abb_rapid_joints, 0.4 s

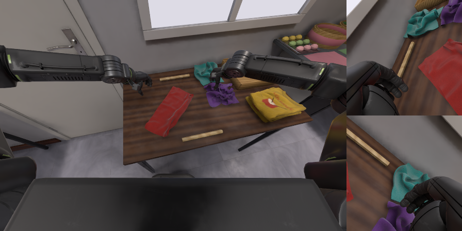R joints 95 51 -106 103 58 -54 59, 583 -211 913, 0 0 -100, 100 9 0, 50, tips 12 8 105, 18 71 105, 4 70 106, -10 71 102, -23 73 92. L joints 112 48 -124 116 62 -38 54, 524 132 932, 5 -3 -100, -87 49 -5, 50, tips 13 -8 104, 17 -71 105, 3 -71 105, -10 -71 102, -23 -72 92. Torso joints 682. Base. Head 0 58. Camera 122 -2 1337, 53 0 -85, 0 -100 0
T_ROB_R: MoveAbsJ [95.1,51.4,-106.0,102.8,58.2,-54.4,59.1], vmax, fine, tool0;
T_ROB_R: g_MoveTo 50.0;
T_ROB_R: Set_thumb [12.2,7.9,104.8];
T_ROB_R: Set_index [17.9,70.9,105.1];
T_ROB_R: Set_middle [3.5,70.2,105.5];
T_ROB_R: Set_ring [-10.2,71.2,102.0];
T_ROB_R: Set_little [-23.3,72.7,91.9];
T_ROB_L: MoveAbsJ [112.0,48.1,-124.5,115.7,61.5,-37.6,54.5], vmax, fine, tool0;
T_ROB_L: g_MoveTo 50.3;
T_ROB_L: Set_thumb [12.7,-7.8,104.4];
T_ROB_L: Set_index [17.2,-70.8,105.3];
T_ROB_L: Set_middle [3.0,-70.7,105.4];
T_ROB_L: Set_ring [-10.3,-70.7,102.4];
T_ROB_L: Set_little [-23.3,-72.2,91.7];
Set_torso [681.5];
Set_base [0.0,0.0,0.0];
Set_head [0.1,57.9];

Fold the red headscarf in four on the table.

T_ROB_R: MoveAbsJ [94.5,48.7,-105.6,101.5,57.6,-55.2,60.9], vmax, fine, tool0;
T_ROB_R: g_MoveTo 44.0;
T_ROB_R: Set_thumb [12.7,9.9,104.4];
T_ROB_R: Set_index [17.9,67.8,105.1];
T_ROB_R: Set_middle [3.5,67.9,105.0];
T_ROB_R: Set_ring [-10.2,68.2,102.0];
T_ROB_R: Set_little [-23.3,69.7,91.9];
T_ROB_L: MoveAbsJ [110.9,44.4,-124.0,110.8,65.1,-35.4,51.0], vmax, fine, tool0;
T_ROB_L: g_MoveTo 40.2;
T_ROB_L: Set_thumb [12.7,-14.0,104.4];
T_ROB_L: Set_index [17.2,-68.3,105.3];
T_ROB_L: Set_middle [3.0,-69.7,105.4];
T_ROB_L: Set_ring [-10.3,-67.7,102.4];
T_ROB_L: Set_little [-23.3,-70.7,91.7];
Set_base [0.1,0.2,0.0];
Set_head [0.2,57.8];
